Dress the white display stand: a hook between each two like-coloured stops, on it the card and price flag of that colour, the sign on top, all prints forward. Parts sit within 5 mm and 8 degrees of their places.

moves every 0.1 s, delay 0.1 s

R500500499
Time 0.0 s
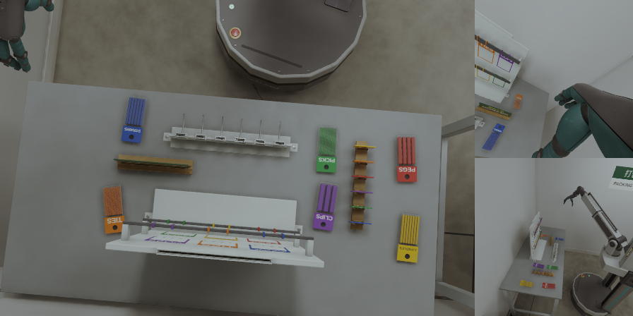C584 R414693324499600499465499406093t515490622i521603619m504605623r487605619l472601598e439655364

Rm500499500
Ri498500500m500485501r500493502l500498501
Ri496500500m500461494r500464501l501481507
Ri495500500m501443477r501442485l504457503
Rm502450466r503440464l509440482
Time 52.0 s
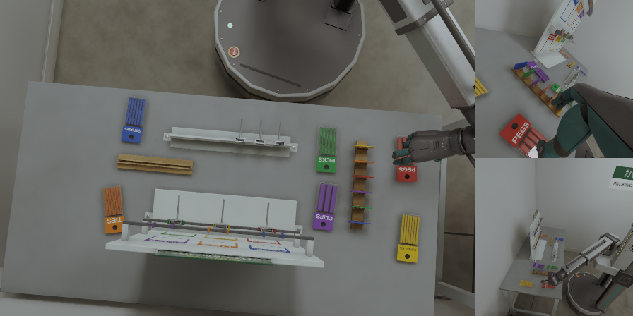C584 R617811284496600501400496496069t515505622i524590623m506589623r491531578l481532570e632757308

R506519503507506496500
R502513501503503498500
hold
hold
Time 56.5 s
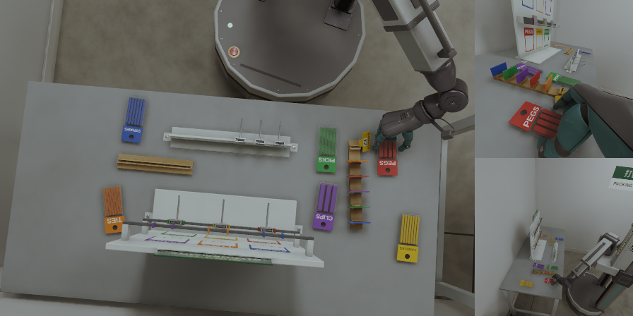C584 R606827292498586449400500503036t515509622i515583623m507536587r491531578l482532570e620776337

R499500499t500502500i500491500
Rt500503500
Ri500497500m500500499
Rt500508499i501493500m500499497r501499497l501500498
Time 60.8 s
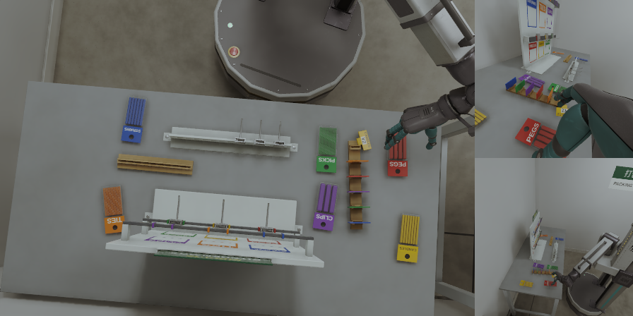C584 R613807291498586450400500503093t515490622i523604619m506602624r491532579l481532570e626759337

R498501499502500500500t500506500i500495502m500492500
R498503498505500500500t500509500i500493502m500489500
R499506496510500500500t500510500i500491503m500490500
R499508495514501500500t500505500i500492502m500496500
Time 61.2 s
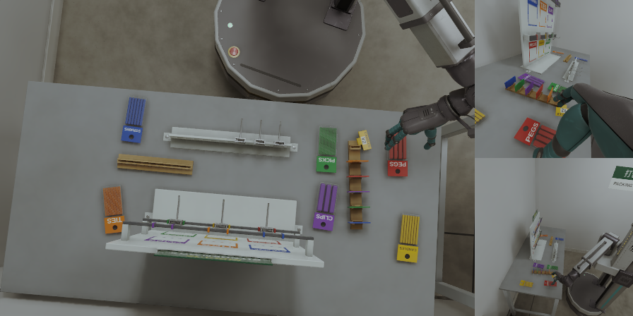C584 R613808291498589454400500503083t515498622i523598621m506594623r491532579l481532570e626759333

R500509495517501500500t500505500i500493502m500497500
R500509495518500500500t500504500i500498501
R500508495519500500500t500501500m500499500
R500508495519500499500t500505500i500498500m500496500r500499498l501500499
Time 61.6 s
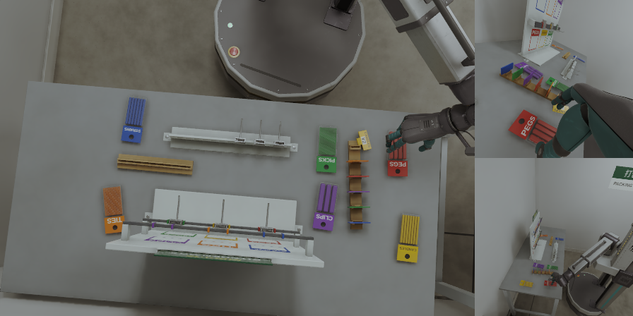C584 R614813290498598479400499504071t515504622i523591623m506590623r491532579l481532570e627759321

R499508494518500499500t499500500i500499500m500499500r500500499l501500501
R498507495515499499500t500502500i500498500m500499500l501500501
R498505497511499499500t500499500i501500500m500501500l500500501
R499503498507500499500m500501500
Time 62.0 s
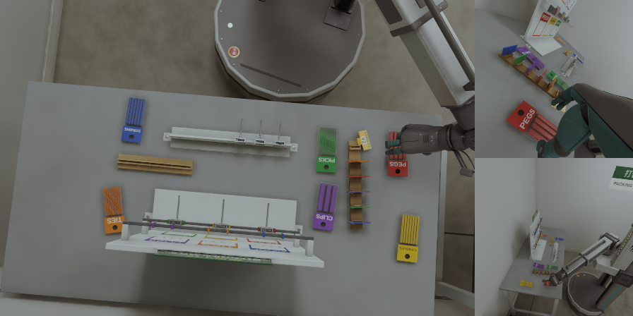C584 R614816289499600503400499503068t515506622i523589623m506588623r491532579l482532570e628761309

Ri500501500
R499500499501500499500
hold
R499500500500500500500
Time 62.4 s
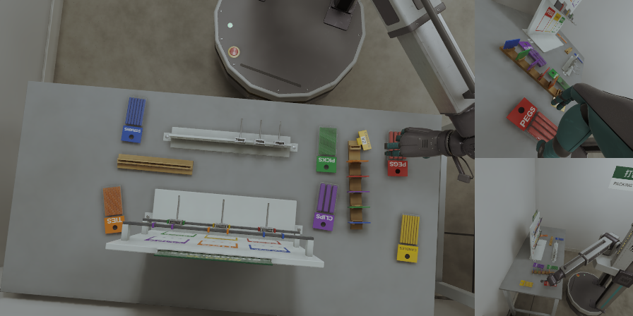C584 R614817289501600508400500503069t515505622i524590623m506589623r491532578l482532570e627761308

hold
R498505499
R497510499
R497512499
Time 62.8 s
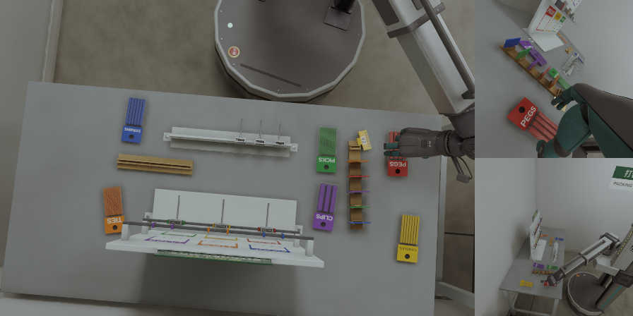C584 R613819289500600508400500503069t515505622i524590623m506589623r491532578l482532570e627763308

R498512500
R499512500
R499512499t500502500i500496500m500498500
R499510499t500505500i500493500m500495500
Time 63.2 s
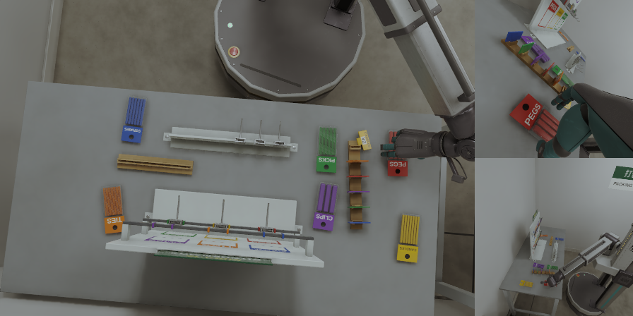C584 R613825289500600508400500503068t515505622i524589623m506589623r491532578l482532570e627768308

R499508500i500493500
R499504500t500504500i500493500m500495500
Ri500493500m500495500
R499500499t500502500i500494500m500495500
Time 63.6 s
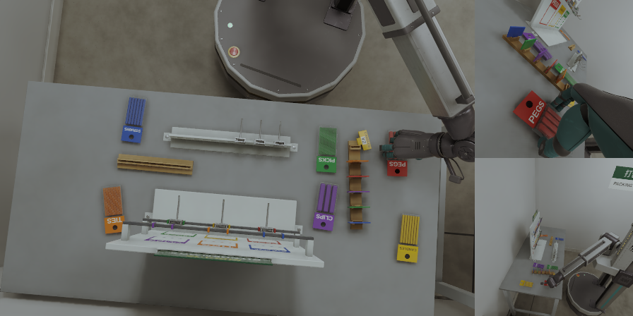C584 R613827289500600508400500503056t515510622i524580623m506582623r491532578l482532570e627769308

Rt500498500i500499500m500495500
Rm500495500
Rm500495500
Rt500503500i500499500m500499500
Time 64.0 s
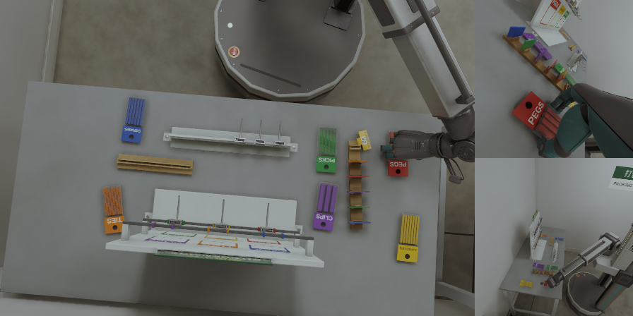C584 R613827289500600508400500503055t515508622i524579623m506578623r491532578l482532570e627770308

Rt500509499i500497500m500498499r500499498l501500499
Rt500514499i500495500m500496499r500499496l502499496
Rt500513498i499494500m500493498
R499499500t500511498i499493499m500492498r500499496l502499496
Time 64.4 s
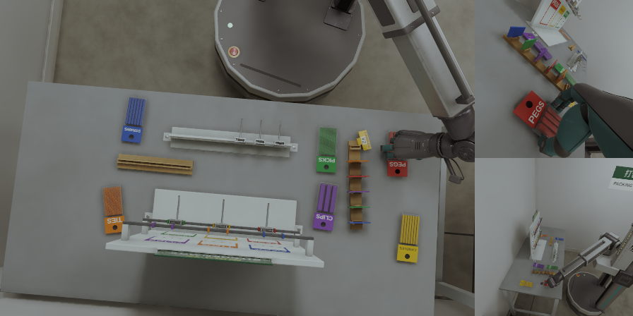C584 R613827289500600508400500503052t515512622i524579623m506579623r491531576l483531567e627769308

R499494500r500499496l502500496
R499488499r500499496l501499496
R497480498498500501500i500493500r500499496l501499496
R494473497495500501500r500499496l500500497
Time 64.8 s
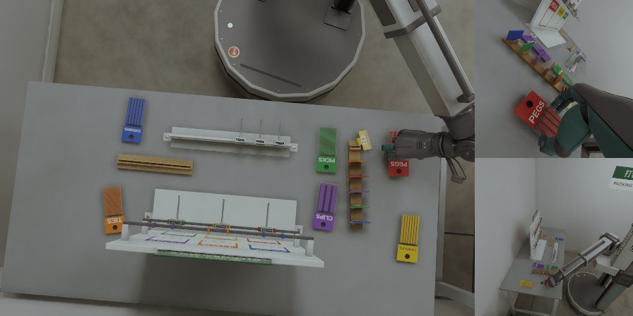C584 R613822288500600507400500503051t515512622i524579623m506579623r491530572l484530562e627765308

R487469494490501501500r500499496l500500498
R480468490485501501500r500499496l500500498
R475473490483501501500r500500496l500501498
R471478491482501502500r500500496
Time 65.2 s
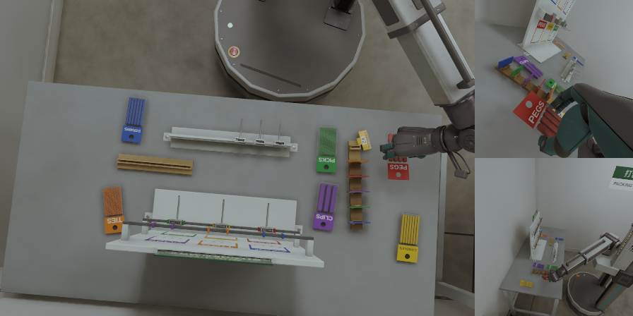C584 R605809284498599487400499504051t515512622i524579623m506579623r491529568l483530558e620755314

R466484493481501502500
R463488494481500502500r500500496l501500500
R461490494481500502500
R460492493481501501500
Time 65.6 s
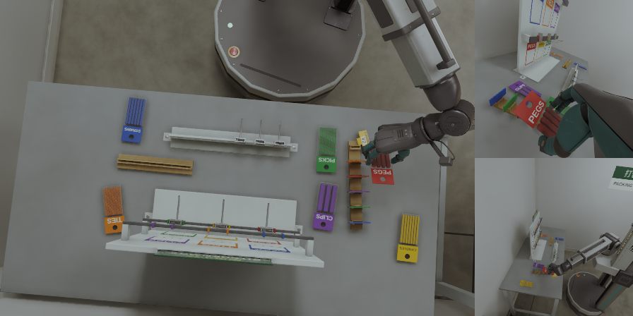C584 R590802281496591459400498506051t515512622i524579623m506579623r492529565l483531556e607753324

R459495493482501501500
R458498493482501502500
R458498493481501502500
R459499493481501501500
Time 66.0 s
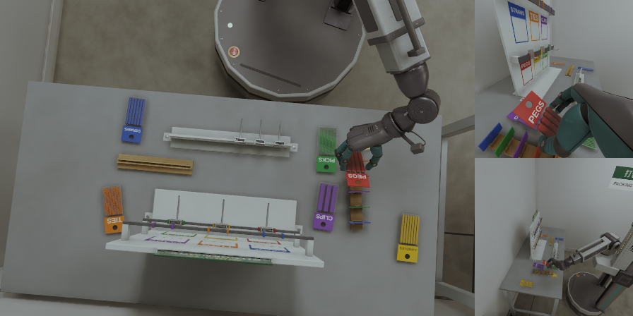C584 R572800277493576436400497507051t515512622i524579623m506579623r492529565l483531556e592758331

R458499492481501501500
R458499492481501501500
R458500492481501501500
R458501492482500501500
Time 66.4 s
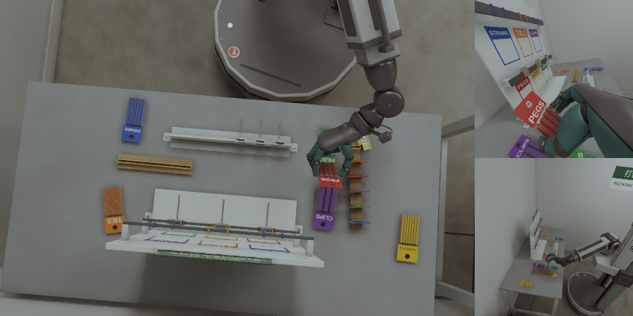C584 R553798273492555417400498509051t515512622i524579623m506579623r492529565l483531556e578765336

R457501491482500502500
R456502491481501501500
R456504490481501501500
R456505488482500501500
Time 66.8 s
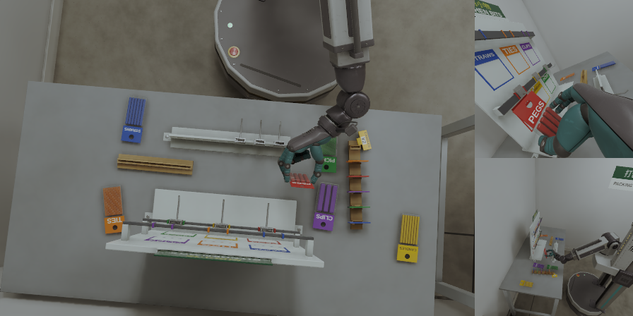C584 R535798268491530405400499509051t515512622i524579623m506579623r492529565l483531556e564775336

R458506484483500500500
R463507482485500500500
R475506483490500500500
R487504486495501500500
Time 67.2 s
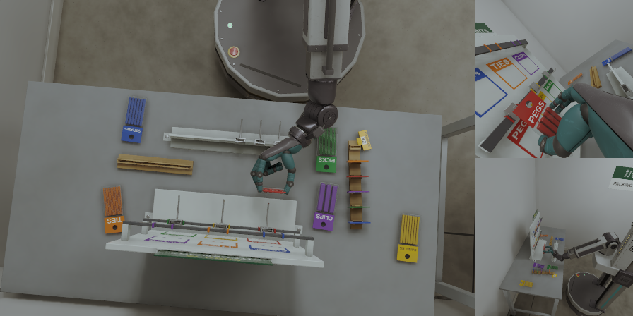C584 R520799261492509401400500508051t515512622i524579623m506579623r492529565l483531556e551785330

R495501491
hold
hold
hold
R498501494
